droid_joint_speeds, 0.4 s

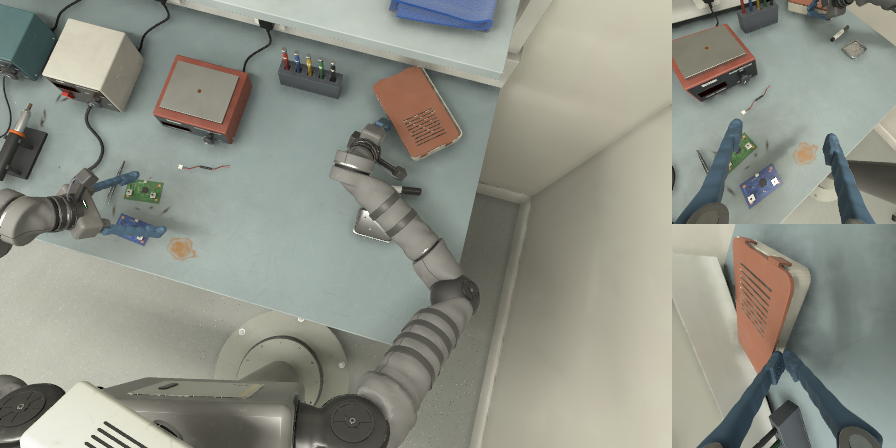R joints 47 39 -54 97 41 -97 9, 700 -315 41, 70 -32 -64, -58 27 -77, 0. L joints 44 70 -38 132 -115 79 -27, 451 203 155, 32 -53 -79, -85 -52 0, 124. Camera 210 -216 1104, 22 1 -98, 3 -100 0

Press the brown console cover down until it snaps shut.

[-0.01, 0.01, -0.01, -0.03, -0.03, 0.06, -0.02, 1.00, 0.00, 0.00, 0.00, 0.00, 0.00, 0.00, 0.00, 0.00]
